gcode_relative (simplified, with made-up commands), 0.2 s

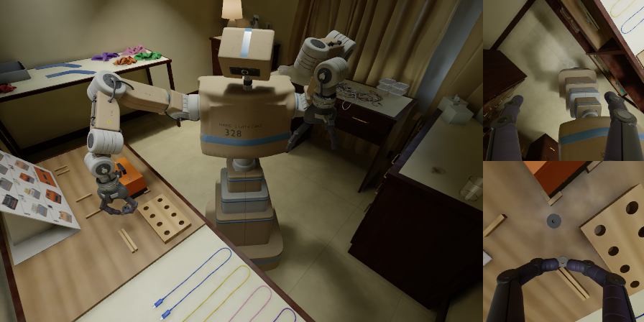R 397 -479 861, 0 0 -100, 0 100 0, 11, tips 0 -15 131, 0 12 131. L 371 173 1114, 0 0 -100, 0 -100 0, 126, tips 0 75 146, 0 -74 147. Base. Camera 965 -116 1556, -77 8 -64, 9 100 2

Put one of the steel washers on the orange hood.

T1 G91 G1 X0.6 Y-0.1 Z5.2 A0.0 B0.0 C0.0 S0.0
T1 M100 (thumb) 0.0 -1.7 0.4
